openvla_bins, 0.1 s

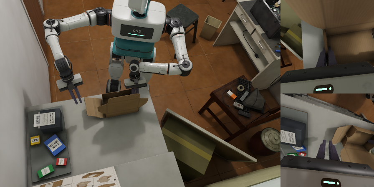R -363 44 1270, 13 73 67, 92 -34 20, 14. L -32 49 1447, 1 83 55, -96 16 -23, 9. Base. Camera 2144, 12 -48 -87

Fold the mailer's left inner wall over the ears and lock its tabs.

130 136 140 129 139 128 28 128 128 128 128 128 128 0 128 128 128
